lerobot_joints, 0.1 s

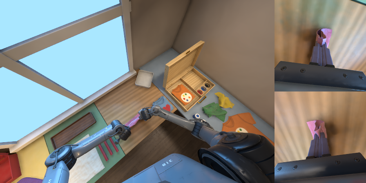R joints -1 25 -38 99 -44 -69 -20, 317 -123 84, 14 4 -99, -95 -27 -14, 2. L joints 40 22 -97 96 -63 -57 80, 265 67 85, 14 4 -99, 95 27 15, 3. Torso joints 636. Base. Head -25 67. Camera 213 -24 965, 36 -17 -92, -42 -91 0
{"right_j1.pos": -1.2, "right_j2.pos": 24.5, "right_j3.pos": -38.2, "right_j4.pos": 98.8, "right_j5.pos": -44.4, "right_j6.pos": -68.9, "right_j7.pos": -19.9, "right_grip.pos": 3, "left_j1.pos": 40.1, "left_j2.pos": 22.2, "left_j3.pos": -97.2, "left_j4.pos": 96.5, "left_j5.pos": -62.6, "left_j6.pos": -56.7, "left_j7.pos": 79.9, "left_grip.pos": 3, "t1.pos": 636.0, "forward.pos": 0.0, "left.pos": 0.0, "turn_left.pos": 0.0, "pan.pos": -24.6, "tilt.pos": 66.6}

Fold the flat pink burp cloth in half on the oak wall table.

{"right_j1.pos": -0.2, "right_j2.pos": 31.6, "right_j3.pos": -48.6, "right_j4.pos": 100.8, "right_j5.pos": -30.4, "right_j6.pos": -63.4, "right_j7.pos": -22.1, "right_grip.pos": 0, "left_j1.pos": 38.5, "left_j2.pos": 21.1, "left_j3.pos": -100.8, "left_j4.pos": 95.9, "left_j5.pos": -57.3, "left_j6.pos": -61.2, "left_j7.pos": 78.4, "left_grip.pos": 0, "t1.pos": 636.0, "forward.pos": 0.0, "left.pos": 0.0, "turn_left.pos": 0.0, "pan.pos": -24.6, "tilt.pos": 66.6}
